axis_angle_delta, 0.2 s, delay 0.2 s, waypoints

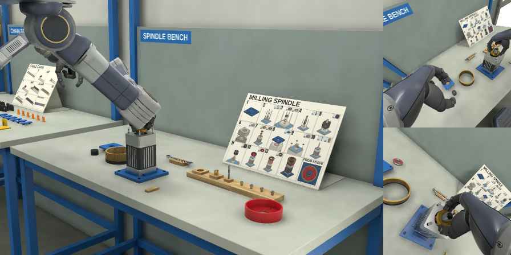R 525 -1 1028, 1 0 -100, 100 1 1, 40, tips 15 18 125, 24 72 125, 7 73 126, -10 43 56, -22 42 51. L 462 350 1152, -9 -33 -94, -97 26 0, 43, tips 15 -18 124, 24 -76 125, 6 -76 125, -10 -40 66, -21 -39 60. Base. Camera -468 -1222 1382, 70 68 -22, 70 -71 1

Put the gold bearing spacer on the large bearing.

right position: 0.0 0.0 -1.0; rotation: 0.55 0.59 -0.58 0.8; gripper: 3.9; thumb: 0.0 -0.1 0.0; index: 0.0 0.1 0.0; middle: 0.0 0.1 0.0; ring: 0.0 0.0 0.0; little: 0.0 0.0 0.0
left position: 0.0 -0.1 0.0; rotation: 0.58 -0.15 0.80 0.5; gripper: 4.3; thumb: 0.0 0.0 0.0; index: 0.0 0.0 0.0; middle: 0.0 0.1 -0.1; ring: 0.0 0.0 -0.1; little: 0.0 0.0 0.0
base: 0.0 0.0 0.0
